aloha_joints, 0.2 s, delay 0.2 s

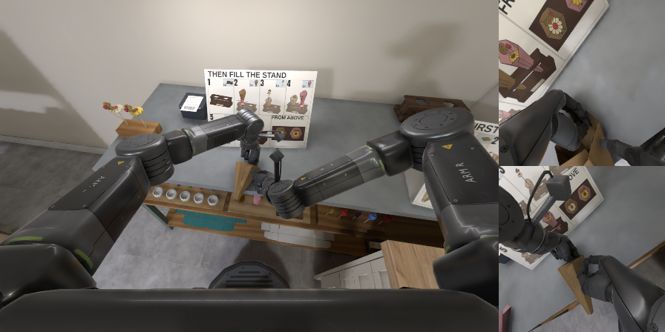R joints 82 26 -124 121 12 -65 -156, 400 6 76, 35 79 -50, 60 -60 -53, 0, tips 32 78 95, 29 109 122, 5 40 64, -10 37 59, -22 38 54. L joints 68 4 -87 54 68 -75 37, 491 -8 9, -52 16 -84, -81 23 54, 0, tips 15 -38 119, 23 -43 122, 6 -41 119, -10 -42 57, -22 -41 52. Torso joints 388. Base. Head 0 54. Camera 65 -1 620, 59 0 -81, 0 -100 0
[1.186, 0.062, -1.519, 0.951, 1.189, -1.313, 0.638, 0.00, 0.015, -0.038, 0.119, 0.023, -0.043, 0.122, 0.006, -0.041, 0.119, -0.010, -0.042, 0.057, -0.022, -0.041, 0.052, 1.424, 0.446, -2.161, 2.112, 0.217, -1.143, -2.717, 0.00, 0.032, 0.078, 0.095, 0.029, 0.109, 0.122, 0.005, 0.040, 0.064, -0.010, 0.037, 0.059, -0.022, 0.038, 0.054, 0.388, 0.000, 0.000, 0.000, -0.001, 0.944]

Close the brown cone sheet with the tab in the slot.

[1.178, 0.057, -1.522, 0.941, 1.189, -1.308, 0.634, 0.09, 0.014, -0.029, 0.121, 0.026, -0.053, 0.127, 0.004, -0.052, 0.126, -0.010, -0.043, 0.056, -0.022, -0.042, 0.051, 1.516, 0.367, -2.140, 2.108, 0.452, -1.169, -2.813, 0.00, 0.032, 0.078, 0.094, 0.030, 0.110, 0.121, 0.005, 0.040, 0.064, -0.010, 0.038, 0.059, -0.022, 0.038, 0.054, 0.387, 0.000, 0.000, 0.000, -0.001, 0.944]
